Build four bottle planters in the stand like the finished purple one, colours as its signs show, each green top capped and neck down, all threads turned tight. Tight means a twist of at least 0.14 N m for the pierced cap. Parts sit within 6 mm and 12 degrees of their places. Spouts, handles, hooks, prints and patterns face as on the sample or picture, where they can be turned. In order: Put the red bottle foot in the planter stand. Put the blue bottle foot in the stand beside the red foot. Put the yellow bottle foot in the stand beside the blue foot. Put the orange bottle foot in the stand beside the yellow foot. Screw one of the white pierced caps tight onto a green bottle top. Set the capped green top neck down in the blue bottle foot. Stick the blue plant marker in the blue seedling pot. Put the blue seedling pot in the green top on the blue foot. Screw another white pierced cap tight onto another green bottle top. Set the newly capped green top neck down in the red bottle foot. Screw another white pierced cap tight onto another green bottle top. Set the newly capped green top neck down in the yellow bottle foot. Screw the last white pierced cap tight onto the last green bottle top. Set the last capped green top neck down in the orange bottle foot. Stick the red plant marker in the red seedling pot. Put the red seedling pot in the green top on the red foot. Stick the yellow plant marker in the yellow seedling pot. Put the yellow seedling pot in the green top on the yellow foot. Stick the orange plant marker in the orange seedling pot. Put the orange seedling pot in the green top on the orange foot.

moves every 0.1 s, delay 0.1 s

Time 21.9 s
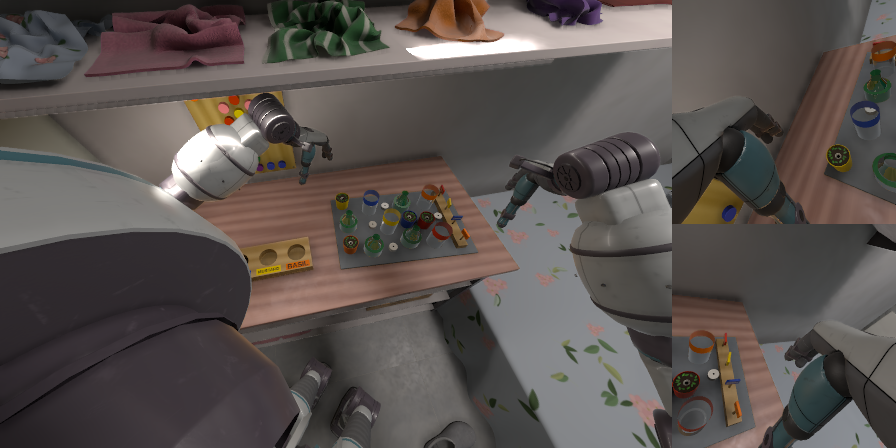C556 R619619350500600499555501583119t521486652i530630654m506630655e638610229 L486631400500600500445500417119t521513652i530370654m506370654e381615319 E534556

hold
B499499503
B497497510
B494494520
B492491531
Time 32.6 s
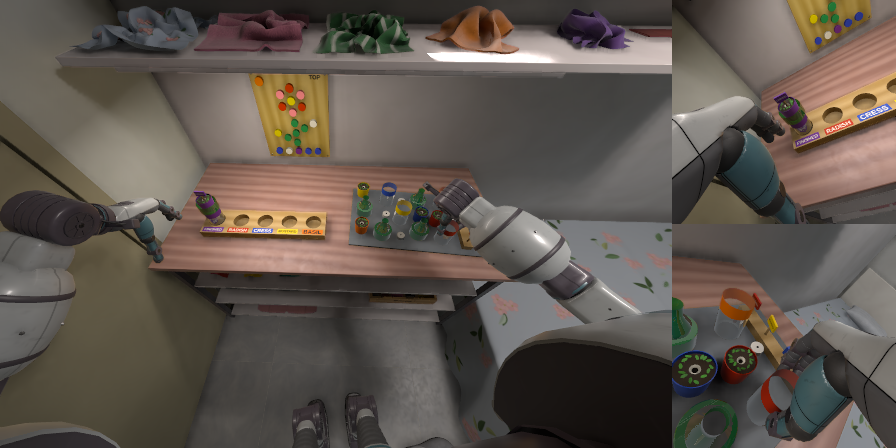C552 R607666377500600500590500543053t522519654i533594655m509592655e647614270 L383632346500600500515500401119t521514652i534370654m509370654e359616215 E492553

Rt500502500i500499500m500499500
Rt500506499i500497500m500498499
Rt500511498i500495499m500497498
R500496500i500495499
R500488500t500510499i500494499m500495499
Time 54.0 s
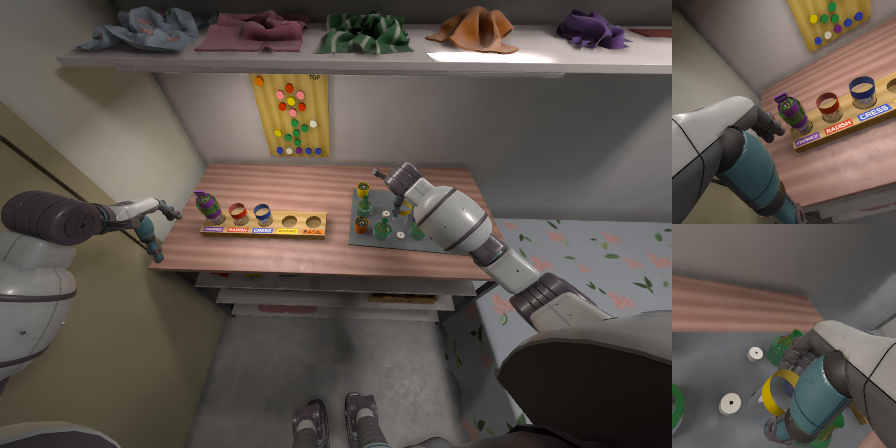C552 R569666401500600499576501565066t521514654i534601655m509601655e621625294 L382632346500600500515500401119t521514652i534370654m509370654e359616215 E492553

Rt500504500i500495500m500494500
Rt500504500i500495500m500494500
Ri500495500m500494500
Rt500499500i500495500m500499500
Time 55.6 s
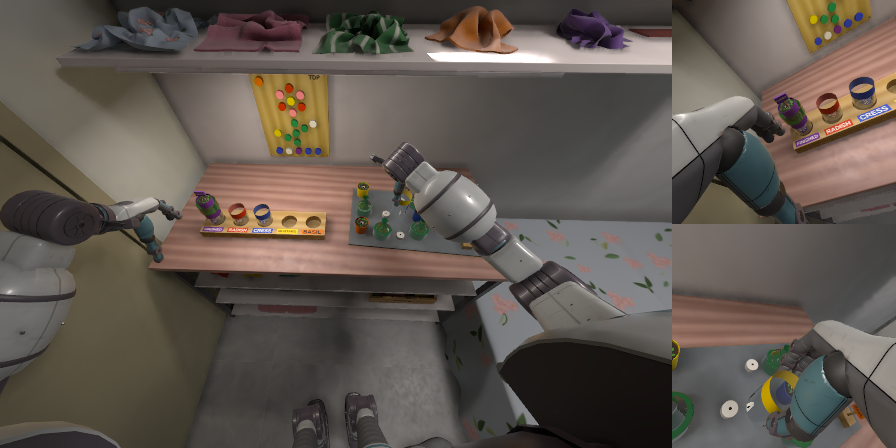C552 R563649400500600500574500567050t521520653i534591655m509591655e621622300 L382632346500600500515500401119t521514652i534370654m509370654e359616216 E492553

R433497497500491500500e463509520
R431507496499491500500e460511518
R431508496500491500500e458510517
R431505496500491500500e458508516
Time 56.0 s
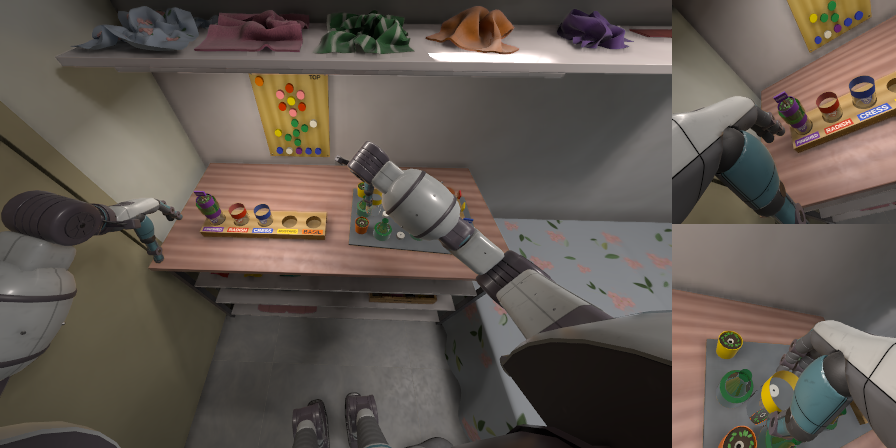C552 R536648398501600499565501576050t521520653i534591655m509591655e606625308 L383632346500600500515500401119t521514652i534370654m509370654e359616215 E492553

R431506495500490501500e457507515
R431507496500490501500e456506514
R431507496500491501500e455505513
R431506496500491500500e454502513
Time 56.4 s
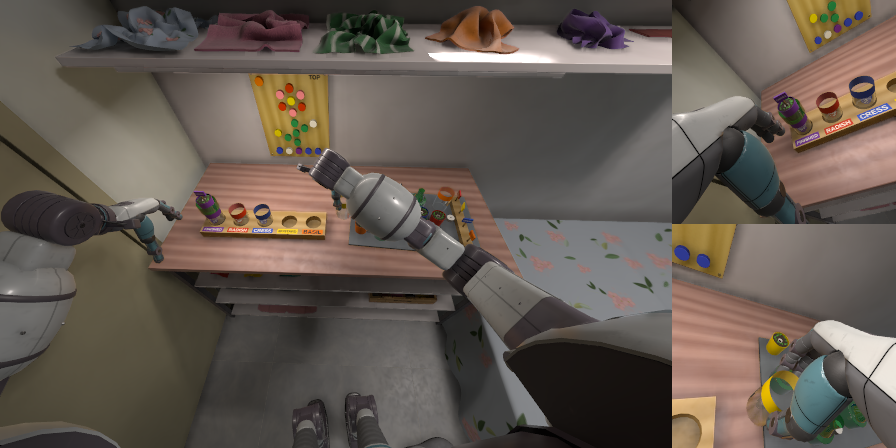C552 R508651397501600499554501584050t521520653i534591655m509591655e588628315 L383632346500600500515500401119t521514652i534370654m509370654e359616215 E492553

R431506495500491500500e453501511
R431506495500491501500e453500509
R432506496500491501500e454498508
R439506497501491501500e458497506
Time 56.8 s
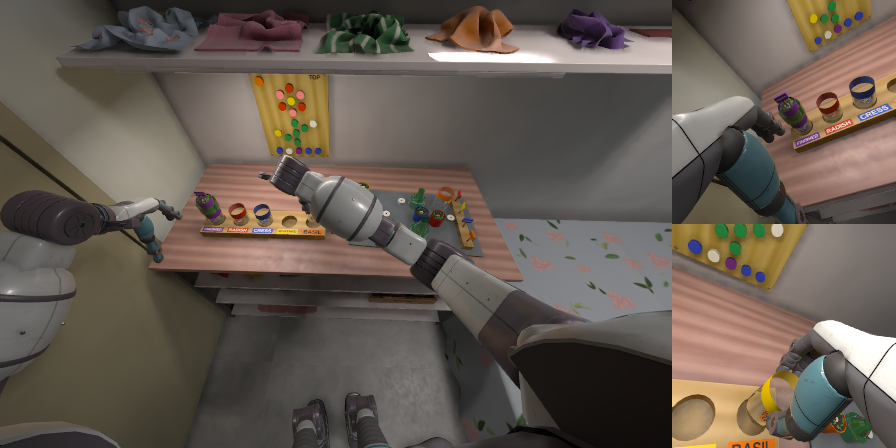C552 R479654395501600498543501590050t521520653i534591655m509591655e568628320 L383632346500600500515500401119t521514652i534370654m509370654e359616215 E492553

R448505497501493501500e464497504
R460504497500495501500e473497503
R472502498500496501500
R485501499
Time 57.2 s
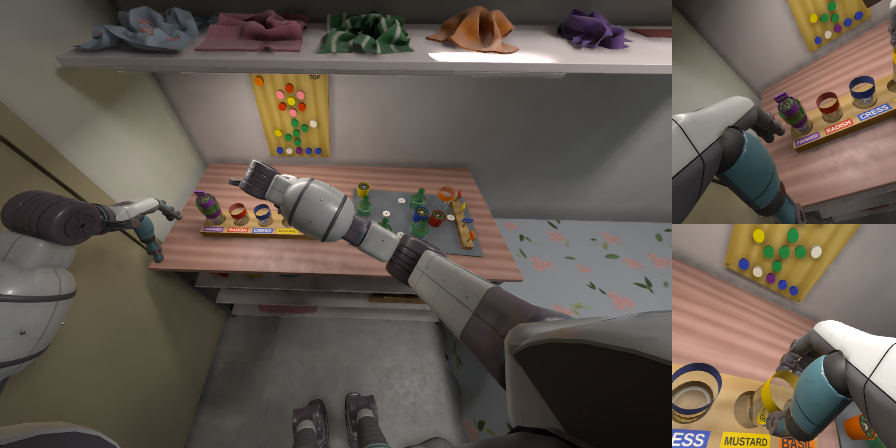C552 R459655394501600498535501594050t521520653i534591655m509591655e553626322 L383632346500600500515500401119t521514652i534370654m509370654e359616215 E492553

hold
hold
hold
hold
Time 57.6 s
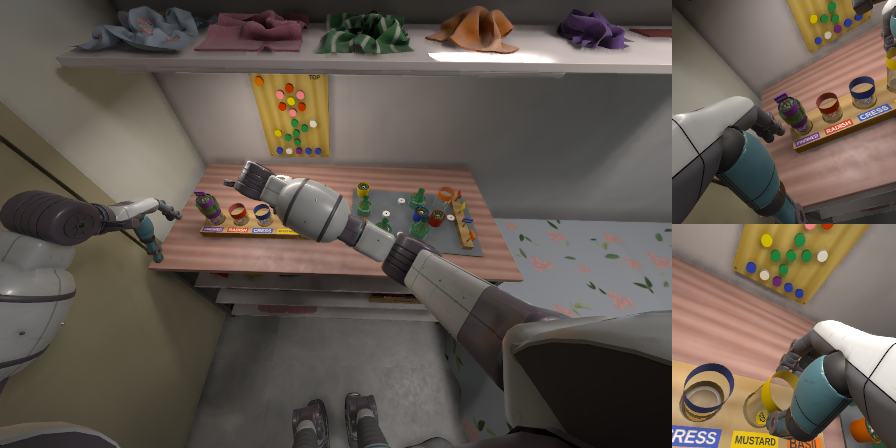C552 R457656393500600499533501594050t521520653i534591655m509591655e550626322 L383632346500600500515500401119t521514652i534370654m509370654e359616215 E492553

hold
R501507500t501508499m499495498
R501514501t501507499i499497499m499496498
R501519501t501506500i500498500
R500518501t501505500m500497499
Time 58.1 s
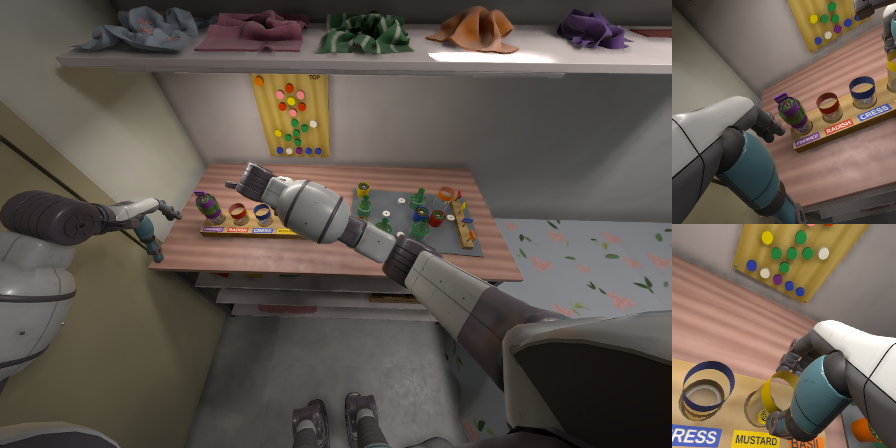C552 R457658393500600499533501594050t522520653i534591654m509591655e550627321 L383632346500600500515500401119t521514652i534370654m509370654e359616215 E492553

R500516500t500505500i500499500
R500512500
R500506500m500498500
Rt500505499
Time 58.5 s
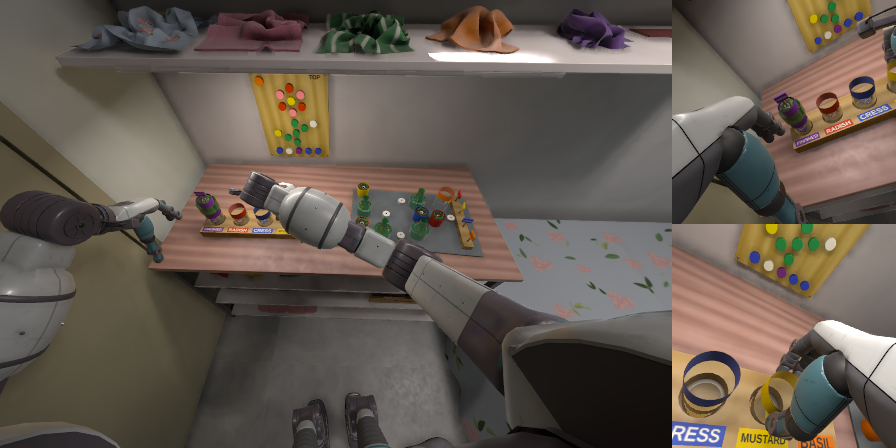C552 R457665394500600499533501594052t522519654i534591655m509591654e550629319 L383632346500600500515500401119t521514652i534370654m509370654e359616215 E492553

hold
hold
Rt500502500i500499500m500498500
R500499500t500500501i500499500m500499500
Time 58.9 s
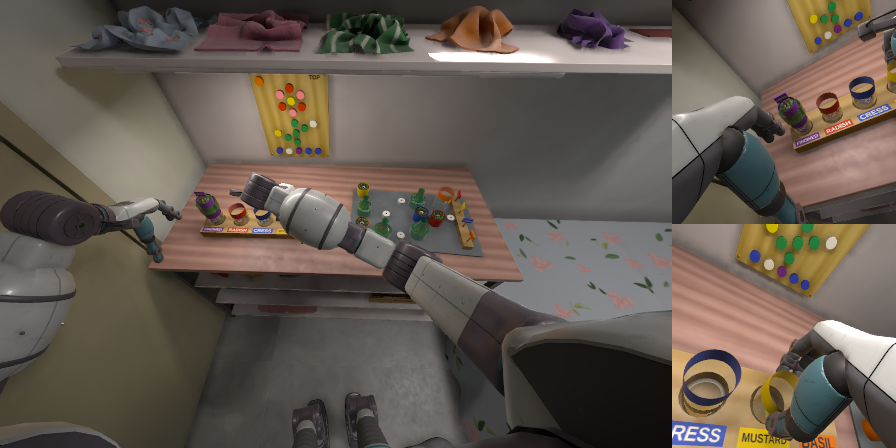C552 R457665394500600499533501594052t522519653i534592655m509591655e550629319 L383632346500600500515500401119t521514652i534370654m509370654e359616215 E492553

R500498500t500499500i500501500m500501500
R500497500
R500492500t500499500i500502500m500502500
R500485500i500502500
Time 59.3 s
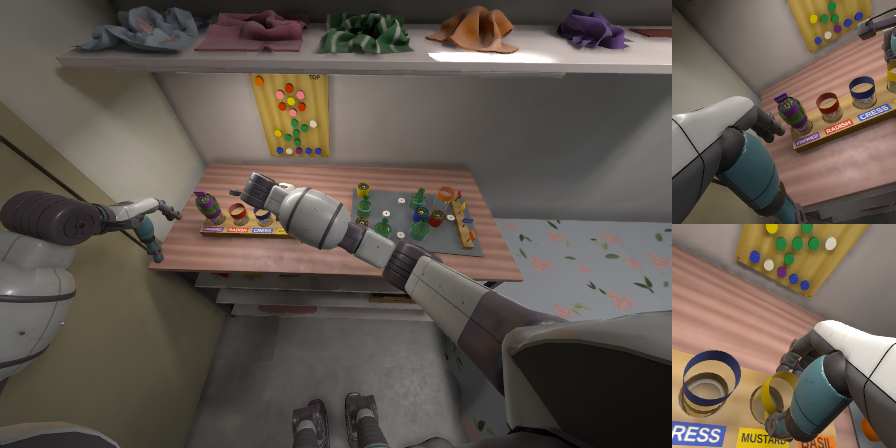C552 R457665394500600499533501594054t522518653i534592655m509593655e550629319 L383632346500600500515500401119t521514652i534370654m509370654e359616215 E492553

R500472500t500495500i500505500m500505500e500490510
R502461500500499500500t500493500i500509500m500510500
R513451503500497500500t500495500
R526452504500493500500t500499500
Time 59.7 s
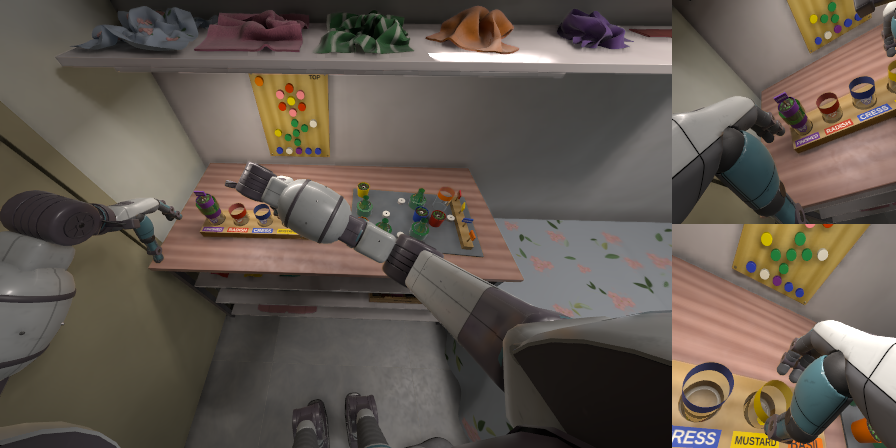C552 R457654394500600499533501594063t521514654i534597655m509598655e551626322 L383632346500600501515500401119t521514652i534370654m509370654e359616215 E492553

R545467508500488500500e548490509
R560488510499485499500e567494501
R569503511499483500500e577497492
R569505511499483500500e578495486
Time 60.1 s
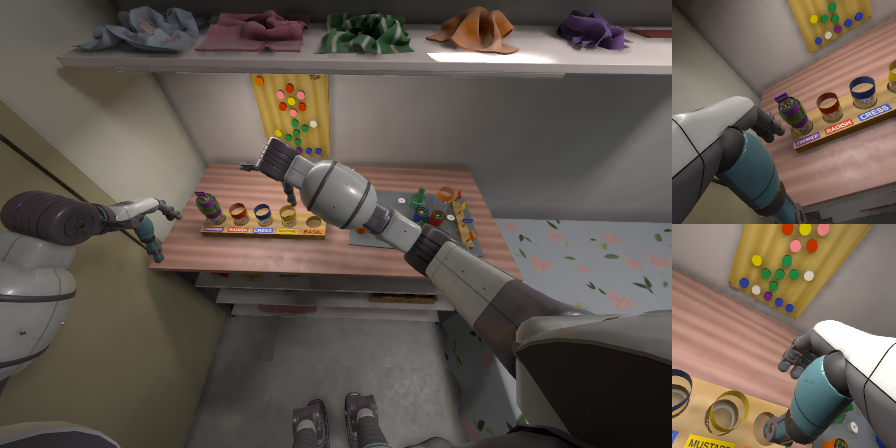C552 R473641397501600500519500598070t521512654i534602655m509603655e568622326 L383632346500600500515500401119t521514652i534370654m509370654e359616215 E492553

R569505511500483500500e576491483
R568505511500482500500e574487480
R568508510499482501500e571484477
R568506511499483501500e567479476
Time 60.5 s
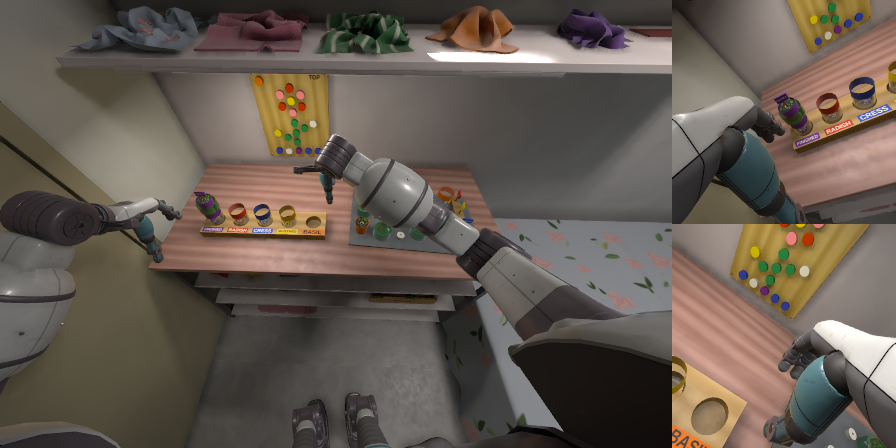C552 R501643401501600500494500600070t521512654i534602655m509603655e599619319 L383632346500600501515500401119t521514652i534370654m509370654e359616215 E492553

R569506512499483501500
R569506512500483501500
R568507511500483501500
R568506511500483500500
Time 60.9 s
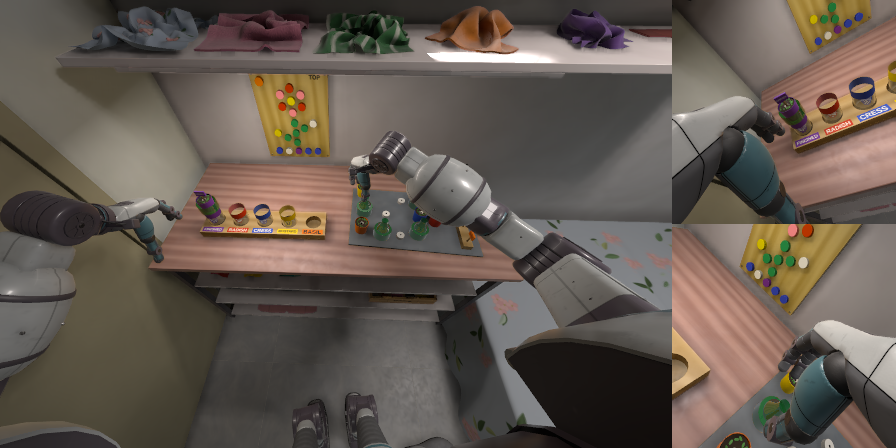C552 R529645406501600499469501595070t521513654i534602655m509603655e624610310 L382632346500600501515501401119t521514652i534370654m509370654e359616215 E492553

R568506511499483500500
R569506512499483501500
R568506512499483501500
R569506512500483500500
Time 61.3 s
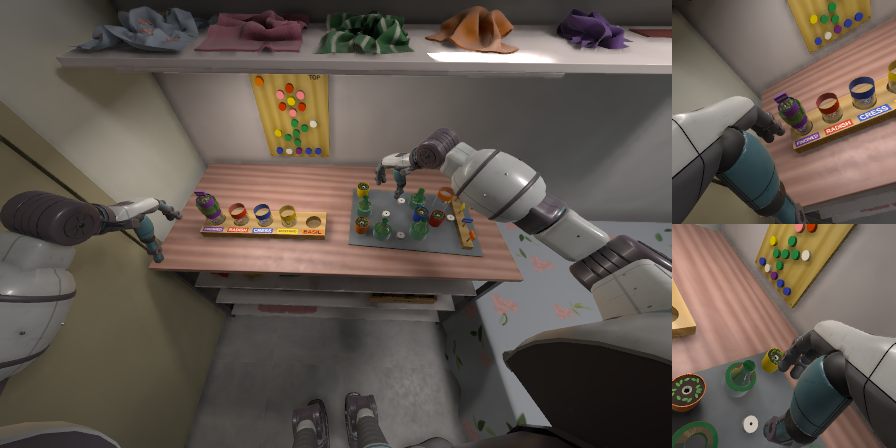C552 R556647410501600499447501585070t521513654i534602655m509603655e642598301 L383632346500600501515501401119t521514652i534370654m509370654e359616215 E492553

R568506511500483500500
R568506511500483500500
R567506511500482500500
R566506511500482500500
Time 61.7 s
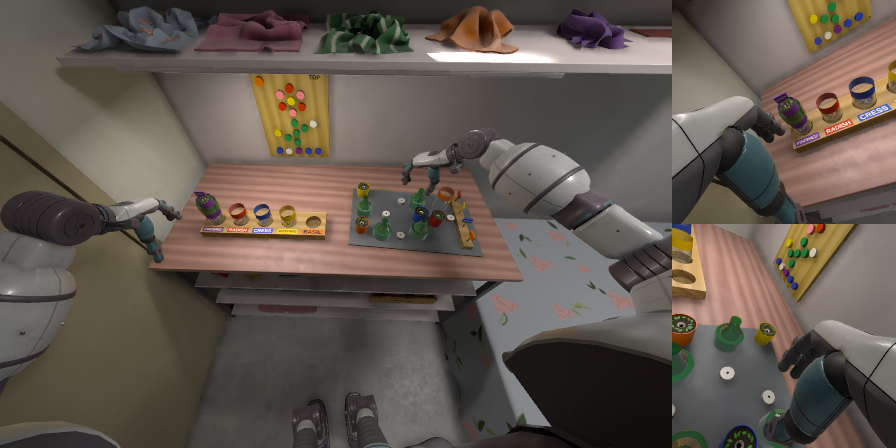C552 R584649415500600500428501569070t521513654i534602655m509603655e649591296 L382632346500600500515500401119t521514652i534370654m509370654e359616215 E492553

R559505510499484500500
R551504509499487500500
R538503507500490499500
R528503504500493498500
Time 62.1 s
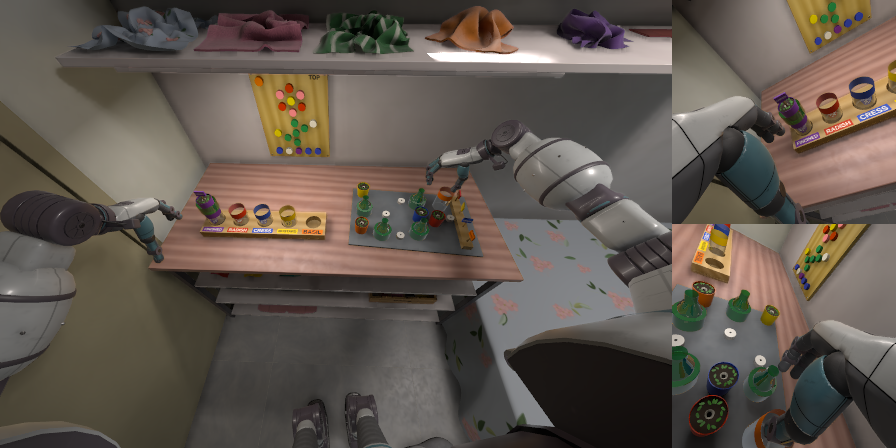C552 R608651419499600499414499551070t521513654i534602655m509603655e648590299 L382632346500600500515500401119t521514652i534370654m509370654e359616215 E492553

R514501502500496499500
hold
hold
R500505501500500499500e500498502
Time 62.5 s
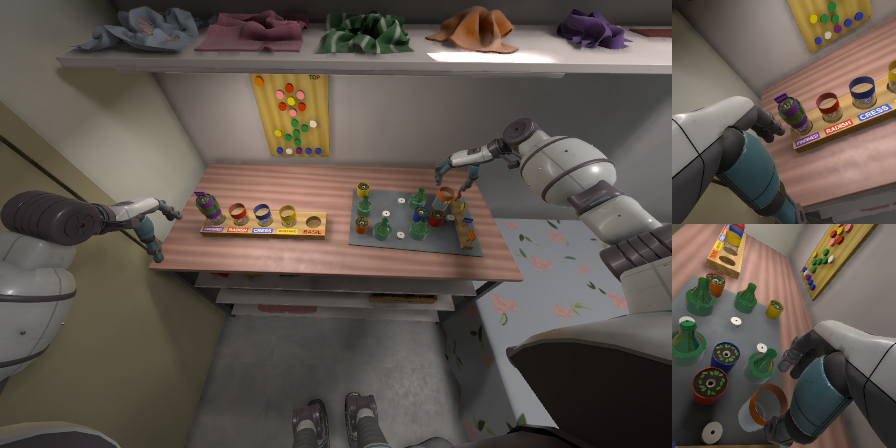C552 R616652420499600500411499545070t521513654i534602655m509603655e646590302 L382632346500600500515500401119t521514652i534370654m509370654e359616215 E492553

R501512501
R501518500
R501520500
R501520500
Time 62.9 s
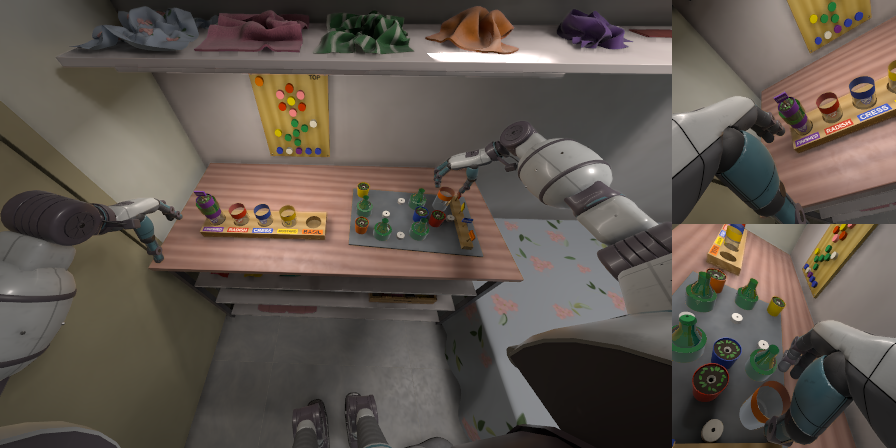C552 R616656420500600500411500545070t521513654i534602655m509603655e646590302 L383632346500600500515500401119t521514652i534370654m509370654e359616215 E492553

R500519500
R499516500
R500511500
R501506500
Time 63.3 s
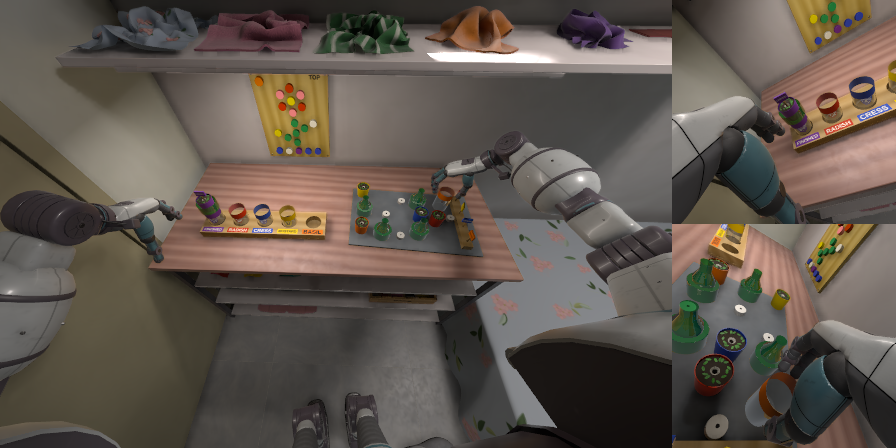C552 R616663420500600500411500545070t521513654i534602655m509603655e643593303 L383632346500600500515500401119t521514652i534370654m509370654e359616215 E492553

hold
hold
hold
Rt500504500i500496500m500496500
Rt500506500i500495500m500494500
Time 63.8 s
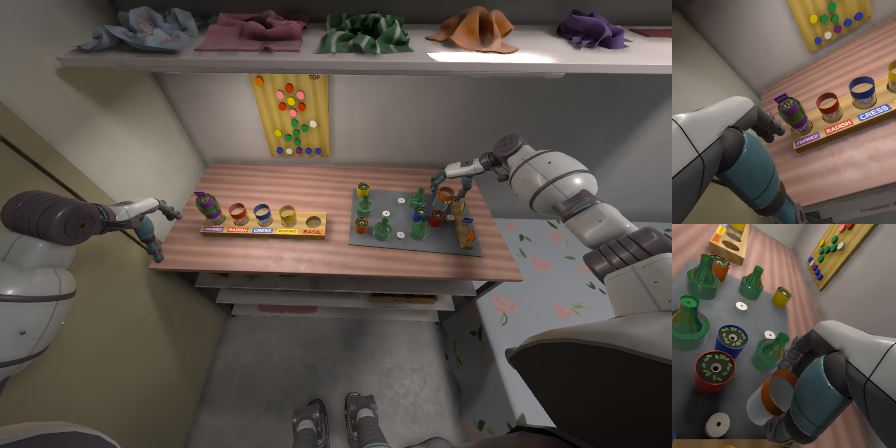C552 R617665420500600500411500545070t521513654i534602655m509603655e643594303 L382632346500600500515500401119t521514652i534370654m509370654e359616215 E492553

Ri500495500
Rt500504500i500495500m500494500
Rt500504500i500495500m500494500
Ri500495500m500494500
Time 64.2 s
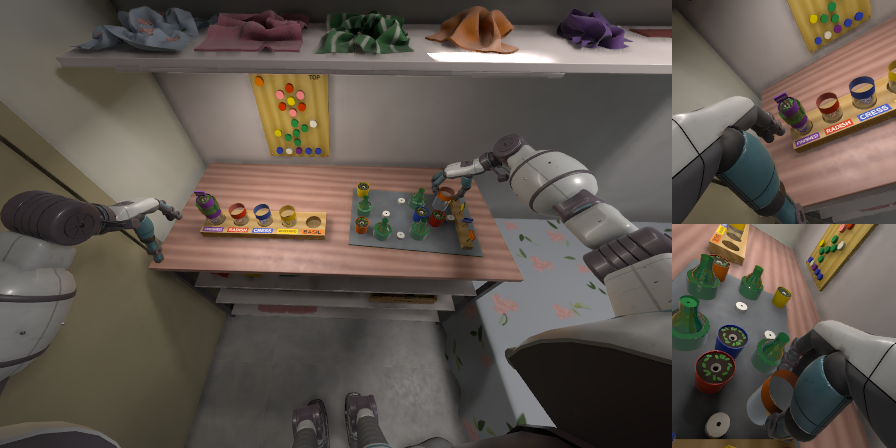C552 R617665420500600500411500545057t522518654i534596655m509596655e643594303 L382632346500600500515500401119t521514652i534370654m509370654e359616215 E492553

Rt500504500i500495500m500494500
Rt500500499i500499500m500499499
Rt500505499i500499500m500498499
Rt500509499i499498500m500497499
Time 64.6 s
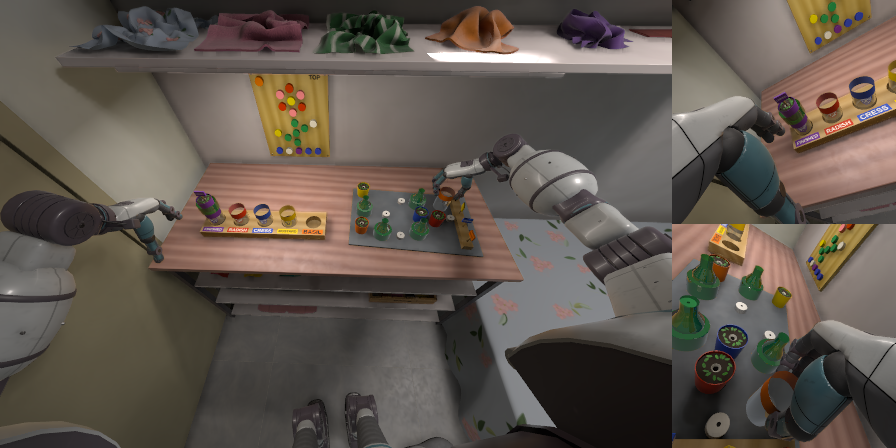C552 R617665420500600500411500545053t522519653i534593655m509592655e643594303 L383632346500600500515500401119t521514652i534370654m509370654e359616215 E492553

Rt500511499i499496499m500496499
Rt501509499m500495499
R500496500t501510499i500494499m500493498
R500488500
